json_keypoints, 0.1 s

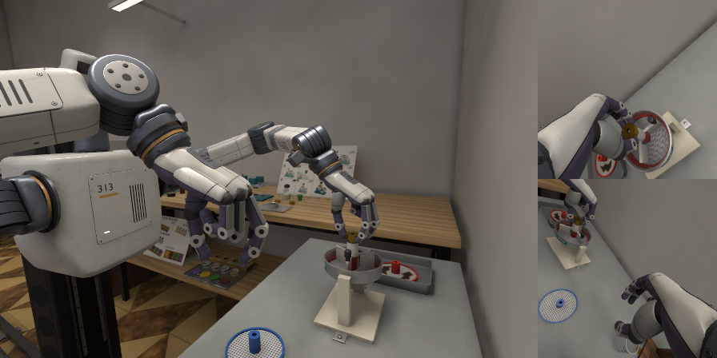R 512 -177 252, 0 0 -100, 96 26 0, 39, tips 15 20 124, 24 74 125, 6 74 125, -10 40 66, -22 39 59. L 652 114 181, 0 0 -100, -96 28 0, 21, tips 16 -29 124, 24 -64 125, 6 -64 125, -10 -43 56, -22 -42 50. Base. Camera 685 -458 393, -36 92 -15, 93 35 -4
{"right": {"points": [512.0, -176.6, 371.6, 483.7, -184.4, 251.6, 540.2, -169.0, 251.5], "thumb": [14.7, 20.0, 124.1], "index": [24.1, 73.6, 125.4], "middle": [6.4, 73.5, 125.4], "ring": [-9.8, 39.9, 65.7], "little": [-21.7, 39.1, 59.2]}, "left": {"points": [652.4, 114.0, 300.8, 632.8, 119.5, 180.8, 671.7, 108.0, 180.7], "thumb": [15.7, -28.5, 124.4], "index": [24.0, -64.0, 125.2], "middle": [5.8, -64.1, 125.3], "ring": [-10.1, -42.6, 55.8], "little": [-21.8, -41.9, 50.5]}, "base": [0.0, 0.0, 0.000]}

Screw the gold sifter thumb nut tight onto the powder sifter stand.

{"right": {"points": [511.8, -177.3, 371.5, 483.6, -185.0, 251.5, 539.8, -169.7, 251.4], "thumb": [14.8, 20.1, 124.1], "index": [24.2, 74.0, 125.3], "middle": [6.5, 73.6, 125.5], "ring": [-9.9, 39.9, 65.0], "little": [-21.2, 38.9, 58.4]}, "left": {"points": [652.7, 114.2, 300.7, 644.1, 121.7, 180.6, 663.5, 105.0, 180.9], "thumb": [16.1, -46.3, 119.3], "index": [22.5, -55.1, 122.6], "middle": [5.4, -55.7, 122.1], "ring": [-10.7, -42.1, 56.4], "little": [-21.4, -41.9, 50.4]}, "base": [0.0, 0.1, 0.000]}
